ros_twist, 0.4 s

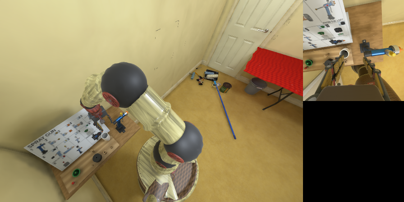R 496 75 213, 0 2 -100, -18 -98 -2, 67. Base. Camera 22 134 959, 37 -47 -80, -78 -62 0

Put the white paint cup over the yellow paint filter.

twist: {linear: {x: 0.008, y: 0.112, z: -0.134}, angular: {x: -0.04, y: -0.05, z: 1.54}}
gripper: {position: 0.067}
cmd_vel: {linear: {x: 0.000, y: 0.000}, angular: {z: 0.000}}
